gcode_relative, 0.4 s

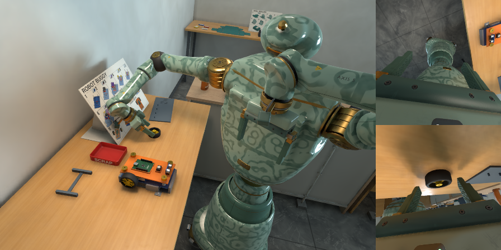R 266 -471 40, -64 26 -72, -38 -93 0, 81. L 334 102 349, 0 0 -100, 0 -100 0, 110. Base. Camera 817 278 728, -61 -55 -57, -71 70 9

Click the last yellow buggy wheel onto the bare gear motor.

T1 G91 G1 X-14.3 Y5.9 Z-16.5
